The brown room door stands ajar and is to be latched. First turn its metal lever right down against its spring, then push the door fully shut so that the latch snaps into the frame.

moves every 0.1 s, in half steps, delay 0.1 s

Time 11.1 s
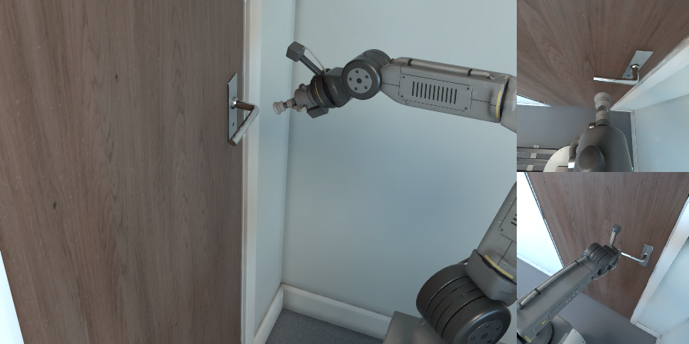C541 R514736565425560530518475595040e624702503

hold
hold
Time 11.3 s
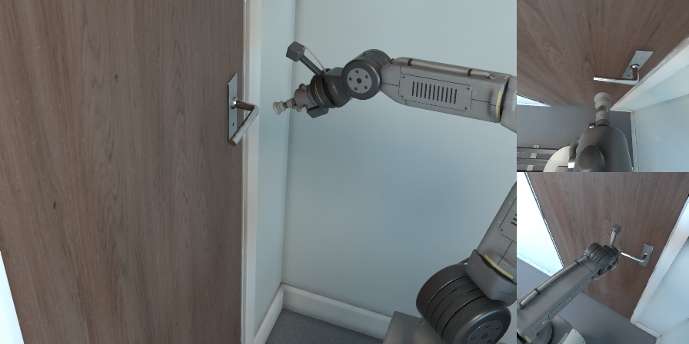C541 R514736565425560530518475595040e624702503

done
